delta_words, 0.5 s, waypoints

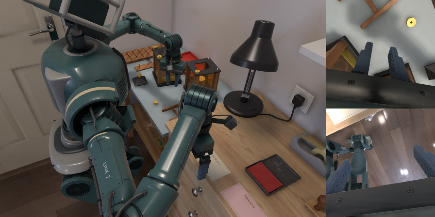R 82 564 425, 0 100 -1, 30 -1 -95, 110. L 44 694 959, 1 100 0, -92 0 40, 29. Base. Camera 1597, 0 67 75, 100 0 0

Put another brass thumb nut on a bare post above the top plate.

R right 0 L left 79 down 84 near 11 ccw 36
